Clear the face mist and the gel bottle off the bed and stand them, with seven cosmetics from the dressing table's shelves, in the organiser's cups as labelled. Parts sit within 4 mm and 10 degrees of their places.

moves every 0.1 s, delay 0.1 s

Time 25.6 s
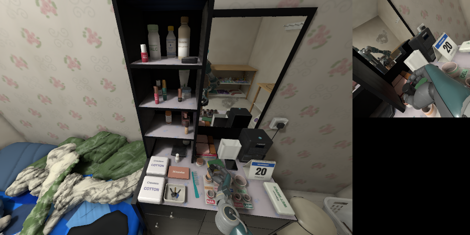C534 R548645341459525588591499542022t515526625i524562626m506564625r490542556l478542551e585627219 E485534

hold
hold
R498499501
hold
hold
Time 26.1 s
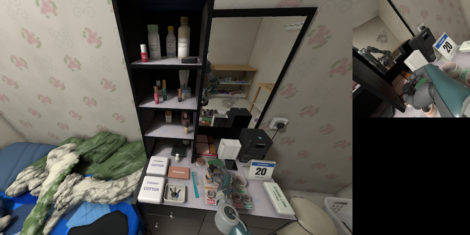C534 R547645342459525588591499542022t515526625i524562626m506564625r490542556l478542551e585627219 E485534

hold
hold
R499500499498500500500
R498501499496500501500e500501500
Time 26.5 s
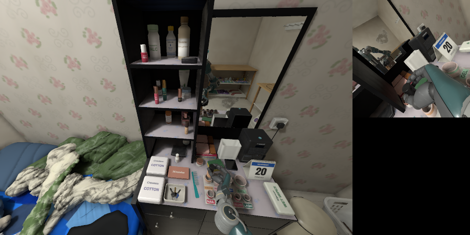C534 R547645342459526588591500542022t515526625i524562626m506564625r490542556l478542551e585627219 E485534

R498503500496500502500e497502498
R498504500
R499505499e495502497
R499505499e494503496
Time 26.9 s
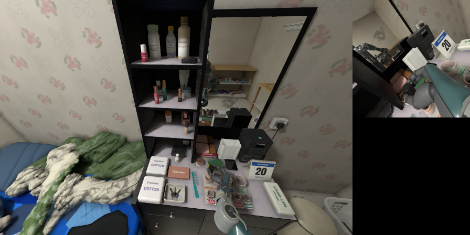C534 R547647342459529586591503542022t515526625i524562626m506564625r490542556l478542551e584628219 E485534

R499505499e494503496
R499505500e494503497
R500506500e494503497
R500505500e495503497
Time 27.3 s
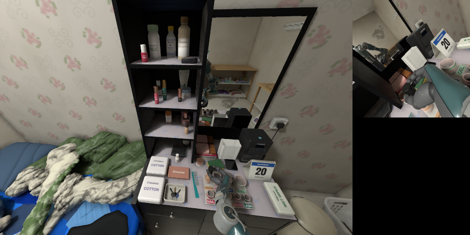C534 R547649341459529586591503542022t515526625i524562626m506564625r490542556l478542551e581629217 E485534

R499505499e495502497
R499505499e494502497
R499505499e494503497
R499505500e494503497
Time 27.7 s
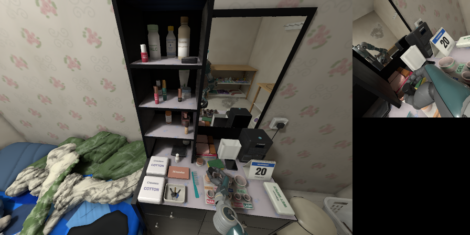C534 R547652341459529586591503542022t515526625i524562626m506564625r490542556l478542551e578631216 E485534

R499505500e494502498
R499505500e494502498
R500505500e494503497
R500505499e494503497
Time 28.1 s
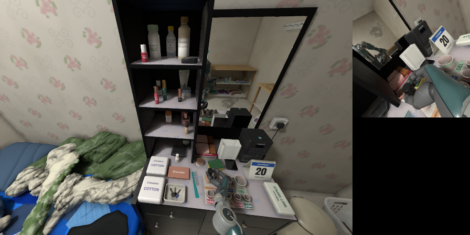C534 R547654342459529586591503542022t515526625i524562626m506564625r490542556l478542551e575632215 E485534

R499505499t500514496m500495498r500501500e494502497
R499506499e494502498
R499506500e494502498
Re496502499
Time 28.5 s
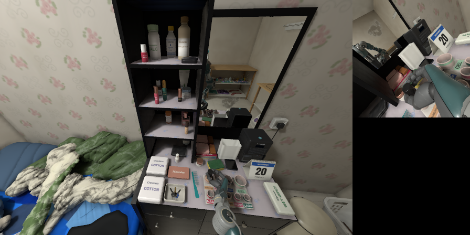C534 R547657341459529586591503542022t515526624i524562626m506564625r490542556l478542551e572633214 E485534

R499499499
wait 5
Rt501509498i499495498m500496499
Rt500502500i500499500m500499500
Rt500499500i500501500m500501500
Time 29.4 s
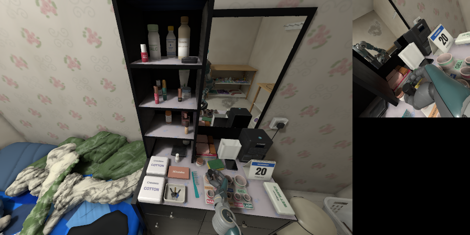C534 R547657341459529586591503542023t515526624i524563626m506564625r490543556l478542551e571633213 E485534

Rt500499500i500501500m500502500
Rt500498500i500502500m500502500
Rt500498500i500503500m500503500
Rt500494500i500509500m500507500r500499502l500499501
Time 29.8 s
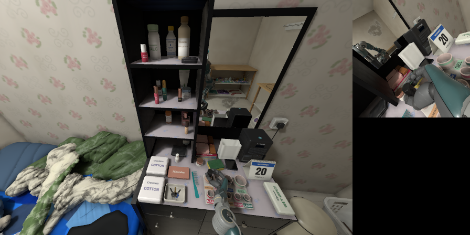C534 R547657341459529586591503542027t515524624i525565626m506567626r490543556l478542551e571633213 E485534

Rt500492500i499512500m500509500r500499504l501497503
Rt500495500l500499504
Ri499504500r500499506l501499503
Ri500501499l500501504
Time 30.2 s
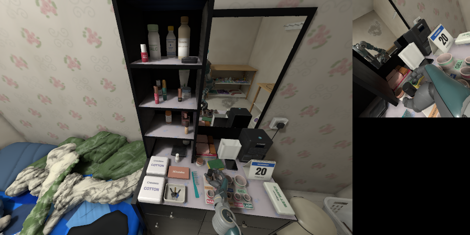C534 R547657341459529586591503542044t514517624i524577626m506575626r490541560l478540554e571633213 E485534

Rr500499505l501499505
Rr500500502
Rr500500502
Rr500500501
hold
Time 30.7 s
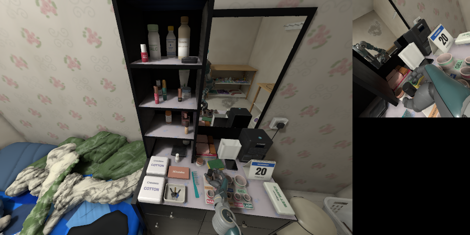C534 R547657341459529586591503542044t514517624i524577625m506576626r490540566l479539559e571633213 E485534

hold
R503496492t501503500i500497500m500497500e500496491
R507492484t501504499i500499500m500497499e495494479
R510488478t500502500i500499500m500498500e489492470
R512485475t500502500i500499500m500498499e488489467
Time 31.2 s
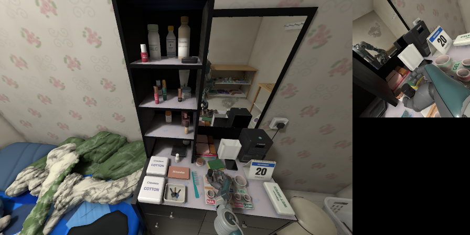C534 R548655338459529586591503542040t515519624i524575625m506574626r490540566l479539559e570632209 E485534

R512483475t500506499i500497500m500497499r500500498l500500499e496485470
R508482480t500501500i500500501m500499500r500500501l501500500e503485478
R500480492501503500500t500499500i500499500m500501500r500500501l500500501e501495493
R490478506501506500500m500502501r500500501l500500501
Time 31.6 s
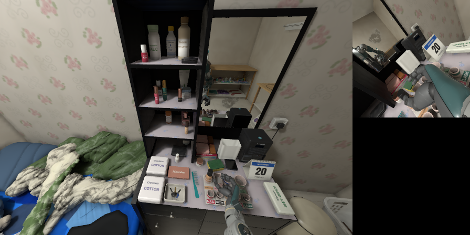C534 R553648328459529586591503542034t515524624i524574625m506571625r490540565l479539559e568626197 E485534

R477474520502510500500e477525526
R468470530503514500500e472534545
R463468535504518500500e474535564
R461467536505520500500e473531578
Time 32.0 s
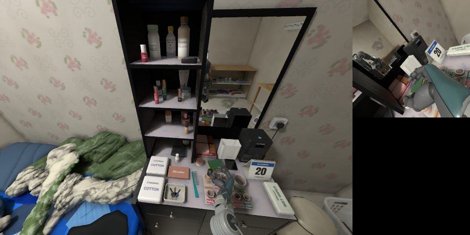C534 R545636336472526592596502529038t515521624i524573625m506573625r490540566l478539560e561635208 E485534

R459466534505521500500e466523587
R457465531505523499500e460512592
R458465527505526499500e447501585
R460466523506527498500e435491571
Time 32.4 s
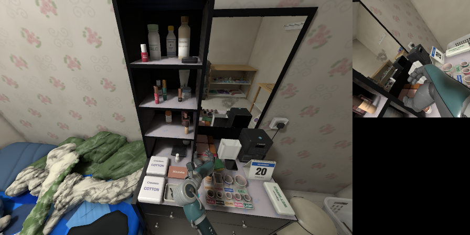C534 R530622351503519598600500497038t515521624i524573625m506573625r490540566l478539560e547645244 E485534

R463470517505525498500e442483562
R468474513504523498500e459476559
R478481516504518498500e474474552
R485488521503512498500e483475542
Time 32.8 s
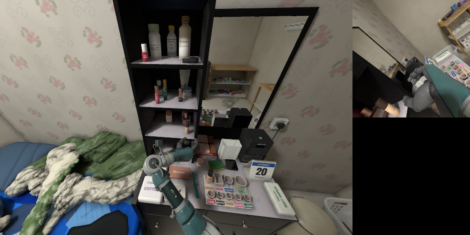C534 R516608359540511591591498460038t515521624i524573625m506573625r490540566l478539560e524638273 E485534

R491495521501506499500e492481531
R495498517e498486522
R498500509e501493511
hold
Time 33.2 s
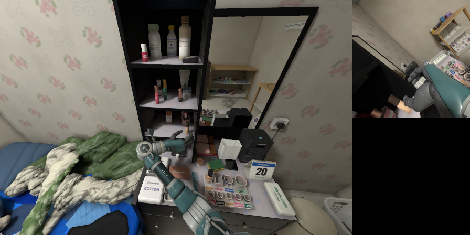C534 R512605368551508585586498449038t515521624i524573625m506573625r490540566l478539560e520630287 E485534

hold
hold
R500499499
hold
R499499503
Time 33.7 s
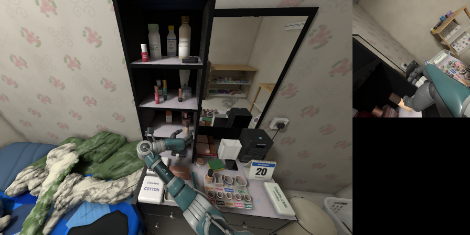C534 R512605368551508586586498449038t515521624i524573625m506573625r490540566l478539560e520629287 E485534

R498499510
R498498516500501501500e496489514
R499498519
R501498521
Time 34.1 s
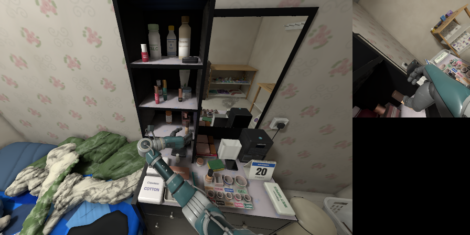C534 R511605373551508585586498449038t515521624i524573625m506573625r490540566l478539560e519627290 E485534

R503499521
R504499519
R506499515
R505499510
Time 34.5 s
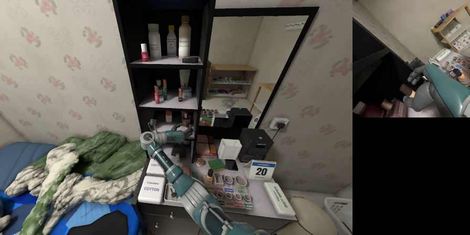C534 R513605382552508585586499448038t515521624i524573625m506573625r490540566l478539560e517622295 E485534

hold
hold
hold
hold
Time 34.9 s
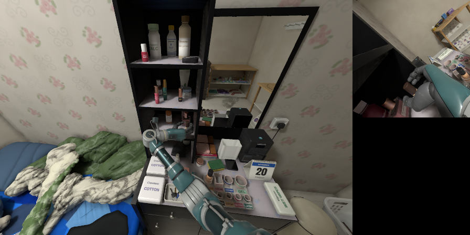C534 R514605385552509585586499448038t515521624i524573625m506573625r490540566l478539560e518621297 E485534

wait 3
Rt500505500i500496500m500495500
hold
Ri500496500m500494500
Rt500503500i500496500m500494500
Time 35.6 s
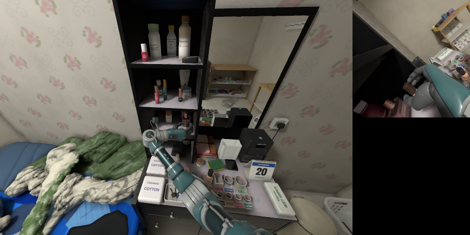C534 R514605385551509585586499448030t515525624i524570625m506569626r490540566l478539560e518621297 E485534

Rt500503500i500496500m500494500
Rt500503500i500496500m500494499
R499499498t500503500i500496500m500494499
Rt500504500i500496500m500495500
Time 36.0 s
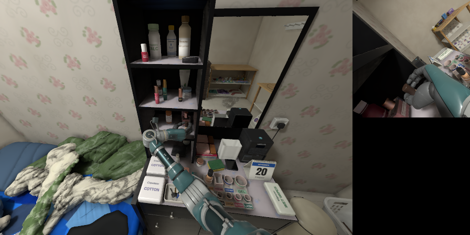C534 R514605385551509585586499448022t515527624i524565625m506563625r490540566l478539560e518621297 E485534

Rt500499500i500496500m500501500
Ri500496500m500501500
Ri500495500
Ri500495500
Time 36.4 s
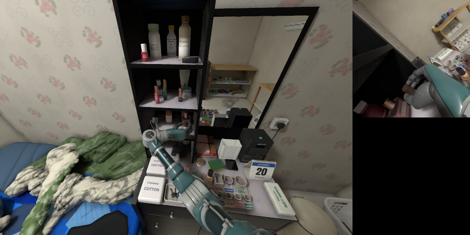C534 R514605385551509585586499448020t515527624i524561625m506562625r490540566l478539560e518621297 E485534

Rt500503500i500499500m500499500
Rt501509499i499499499m500497499r500500499l501500499
Rt501514497i499497498m500495498r500500497l501500497
Rt501514496i499494497m500494497
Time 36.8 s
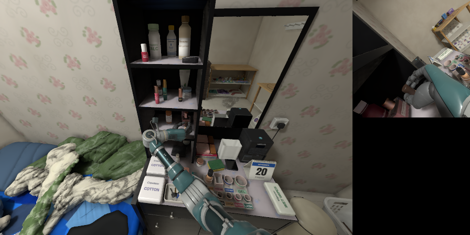C534 R514605385551509585586499448018t515528625i524560626m506561625r490540566l479539559e518621297 E485534

Ri499493498r500500497l501500497
Ri499492498m499493498r500500497l501500497
hold
Rt501513497r500500497l500500498
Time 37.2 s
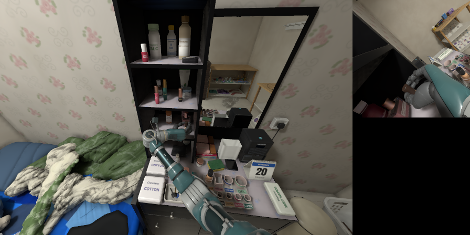C534 R514605385551509585586499448016t515529624i524560625m506560625r490540562l479539556e518621297 E485534

Rr500500497l500500498
R500498499501500499500
R500495499503500498500r500501497l500501498
R496494499503496498500
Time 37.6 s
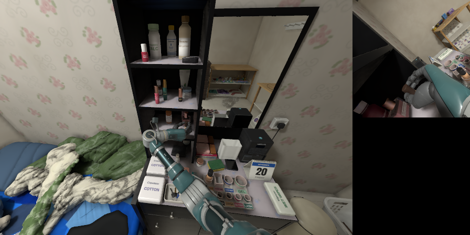C534 R514605385551507585586498448016t515529624i524559625m506560625r490540559l479539553e518621297 E485534

R490496501502489499500
R484499503501482500500
R480499505501477500500r500501499l500501499
R477499506500475500500
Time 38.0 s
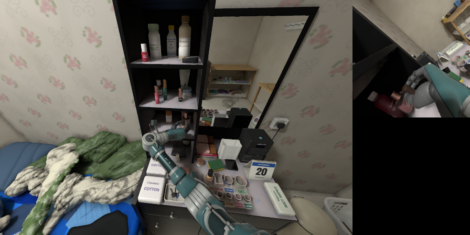C534 R509603387534505594594499466016t515529624i524559625m506560625r490541557l479540552e521624294 E485534

R477499507500474499500e523509493
R477499507500473499500r499501499l500501499e526507495
R477499507501473500500e526506496
R480500506500478500500
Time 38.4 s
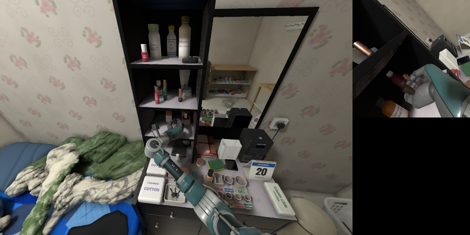C534 R497603391495505600600499505016t515529624i524559625m506560625r490542556l478542551e530629291 E485534

R486501504499485499500
R493503501498492499500
R497504499498497499500
R499503499498499499500
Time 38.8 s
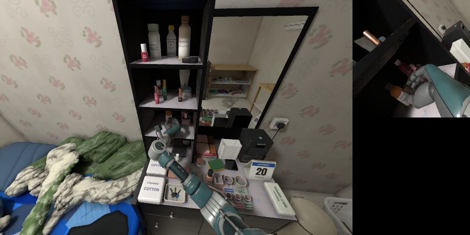C534 R492604393476507597597498524016t515529624i524559625m506560625r490542556l478542551e536630290 E485534

hold
hold
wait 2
Rt500507499i499496499m500497499
Rt499500500i500499500m500499500
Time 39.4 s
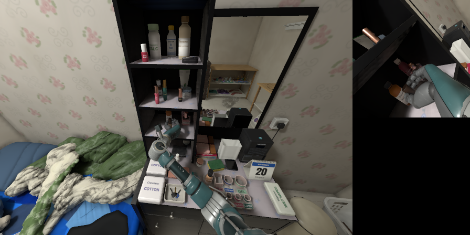C534 R492605393475508597597498525016t515529624i524559625m506560625r490542556l478542551e536630290 E485534

Rt500499500i500501500m500501500
Rt500499500i500502500m500502500
Rt500499500i500503500m500503500
Rt500498500i500503500m500503500
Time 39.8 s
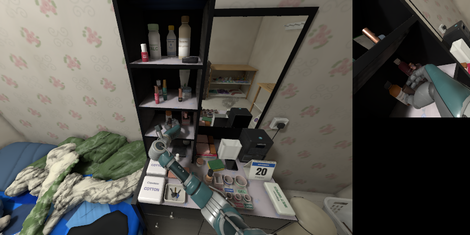C534 R492605393476508597597498525020t515526625i524561626m506561626r490542556l478542551e536630290 E485534

Rt500493500i500510500m500510500r500500503l500499503
Ri500510500r500499503
Rt500497500r500498507l501498506
Rl501499503
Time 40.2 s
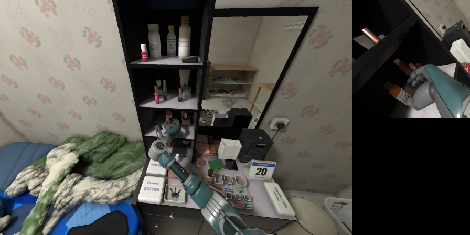C534 R492605393476508597597498525033t515521625i524569626m506570626r490542558l478541553e536630290 E485534

Rl501498504
Rr500500502l501499503
Rr500500502
Rr500500502
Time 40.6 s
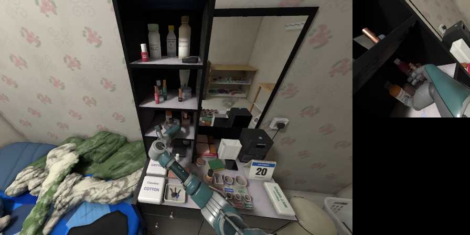C534 R492605393476508597597498525036t515521625i524572626m506572626r490540563l479539557e536630290 E485534

Rr500500502l500500501
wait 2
R504499491500504500500t500497500i500503500m500503500
R510498483500508501500
R516496478500513501500
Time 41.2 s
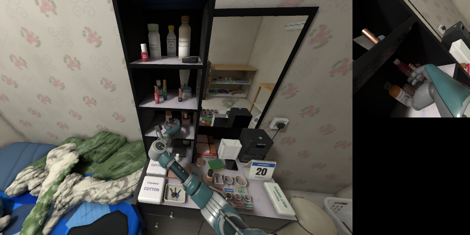C534 R493605391478508597597498522037t515521625i524573626m506572626r490540566l479539559e536630289 E485534

R521495478499519501500e489501497
R523494479499522501500
R523494481500522501500
R520495484500520501500
